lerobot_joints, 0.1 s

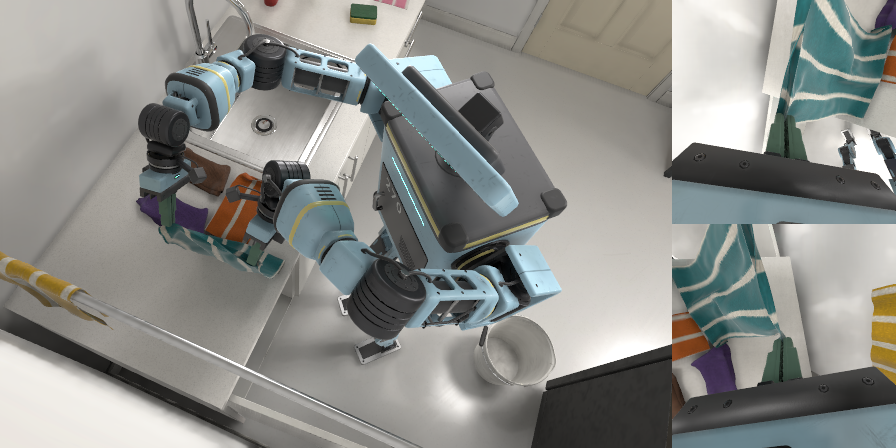R joints 105 31 -81 73 105 -74 -97, 587 -119 1226, 26 49 -83, 56 62 55, 2. L joints 133 3 -110 96 97 -88 41, 439 11 1204, 45 30 -84, -57 -62 -53, 3. Torso joints 521. Base. Camera 469 400 2173, -21 -38 -90, -94 33 7
{"right_j1.pos": 105.4, "right_j2.pos": 31.3, "right_j3.pos": -80.7, "right_j4.pos": 72.9, "right_j5.pos": 104.5, "right_j6.pos": -73.6, "right_j7.pos": -97.4, "right_grip.pos": 2, "left_j1.pos": 133.1, "left_j2.pos": 2.5, "left_j3.pos": -109.6, "left_j4.pos": 95.6, "left_j5.pos": 97.3, "left_j6.pos": -87.9, "left_j7.pos": 41.2, "left_grip.pos": 2, "t1.pos": 521.3, "forward.pos": 0.0, "left.pos": 0.0, "turn_left.pos": 0.0}

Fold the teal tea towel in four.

{"right_j1.pos": 103.4, "right_j2.pos": 28.1, "right_j3.pos": -81.0, "right_j4.pos": 69.2, "right_j5.pos": 102.9, "right_j6.pos": -71.3, "right_j7.pos": -98.3, "right_grip.pos": 0, "left_j1.pos": 131.0, "left_j2.pos": 4.7, "left_j3.pos": -111.7, "left_j4.pos": 96.8, "left_j5.pos": 94.7, "left_j6.pos": -86.1, "left_j7.pos": 40.8, "left_grip.pos": 1, "t1.pos": 521.3, "forward.pos": -0.1, "left.pos": -0.1, "turn_left.pos": 0.0}
